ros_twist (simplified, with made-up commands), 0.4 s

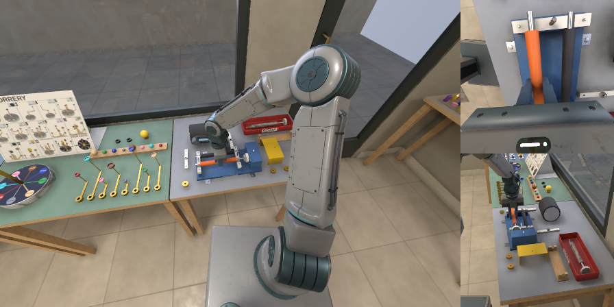R 444 209 70, 0 0 -100, 98 19 0, 19. Base. Camera -1 152 695, 62 1 -79, 2 -100 0

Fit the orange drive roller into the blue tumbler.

twist: {linear: {x: 0.001, y: 0.000, z: -0.025}, angular: {x: 0.00, y: 0.00, z: 0.00}}
gripper: {position: 0.000}
cmd_vel: {linear: {x: 0.000, y: 0.000}, angular: {z: 0.000}}
